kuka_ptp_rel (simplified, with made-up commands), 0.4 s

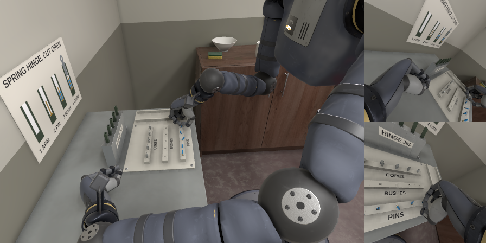R joints -1 2 -36 116 -34 -99 62, 410 -104 16, 0 0 -100, 80 -60 0, 0, tips 17 37 106, 20 52 107, 7 44 67, -10 40 59, -21 40 54. L joints 44 30 -51 46 135 -63 -26, 592 139 68, -37 -86 -34, -92 40 0, 0, tips 14 -39 123, 22 -48 125, 4 -49 125, -12 -51 122, -28 -53 110. Torso joints 789. Base. Camera 436 547 499, -4 -81 -58, -100 7 -3

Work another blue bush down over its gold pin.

R: PTP_REL {A1 0.21, A2 -0.02, A3 0.18, A4 -0.12, A5 0.17, A6 0.01, A7 -0.14}
R: SET_thumb({thumb_x 1.2, thumb_y 6.4, thumb_z -2.9})
R: SET_index({index_x 1.3, index_y -4.7, index_z -3.0})
R: SET_middle({middle_x 0.0, middle_y 1.1, middle_z -0.9})
R: SET_ring({ring_x 0.1, ring_y 1.6, ring_z -1.4})
R: SET_little({little_x -0.3, little_y 0.3, little_z -0.9})
L: PTP_REL {A1 0.02, A2 -0.02, A3 0.00, A4 -0.05, A5 0.00, A6 -0.02, A7 -0.01}
